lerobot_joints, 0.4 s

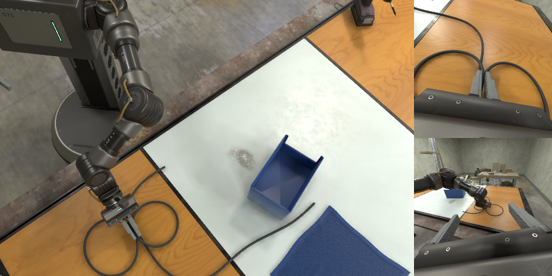R joints 83 37 -53 143 -51 -29 -71, 443 -12 364, 46 87 -17, 88 -42 21, 110. L joints 95 29 -121 78 -65 -45 3, 718 419 64, 61 55 -58, 67 -74 0, 7. Torso joints 652. Camera 955 630 1312, -44 -1 -90, -10 99 4
{"right_j1.pos": 82.9, "right_j2.pos": 37.4, "right_j3.pos": -53.3, "right_j4.pos": 143.0, "right_j5.pos": -50.6, "right_j6.pos": -28.9, "right_j7.pos": -70.7, "right_grip.pos": 100, "left_j1.pos": 95.0, "left_j2.pos": 29.0, "left_j3.pos": -121.2, "left_j4.pos": 78.0, "left_j5.pos": -65.2, "left_j6.pos": -44.8, "left_j7.pos": 3.0, "left_grip.pos": 7, "t1.pos": 652.4}

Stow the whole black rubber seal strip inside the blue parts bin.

{"right_j1.pos": 83.0, "right_j2.pos": 37.4, "right_j3.pos": -53.3, "right_j4.pos": 143.0, "right_j5.pos": -50.7, "right_j6.pos": -28.9, "right_j7.pos": -70.6, "right_grip.pos": 100, "left_j1.pos": 93.6, "left_j2.pos": 28.4, "left_j3.pos": -121.4, "left_j4.pos": 76.9, "left_j5.pos": -64.4, "left_j6.pos": -45.4, "left_j7.pos": 3.0, "left_grip.pos": 42, "t1.pos": 652.4}
